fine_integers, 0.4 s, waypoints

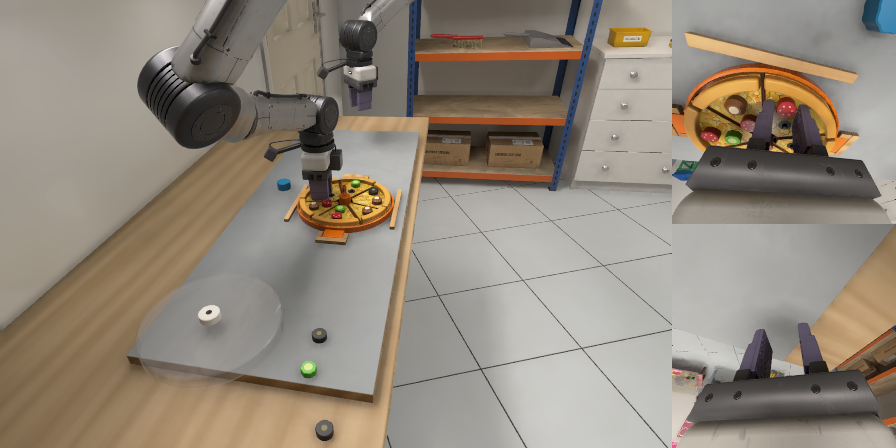R 208 -341 127, 0 0 -100, 64 -77 0, 35. L 215 16 45, 0 0 -100, 9 -100 0, 26. Base. Camera -70 800 495, 26 -80 -54, -96 -27 -6
20791,-34116,12669,-29491,-10752,67,3511,21503,1639,4541,31381,1412,61,2571,0,0,0

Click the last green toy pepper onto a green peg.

20770,-34110,12643,-29490,-10752,67,3511,21383,1932,6141,31385,1400,58,3371,0,8,1
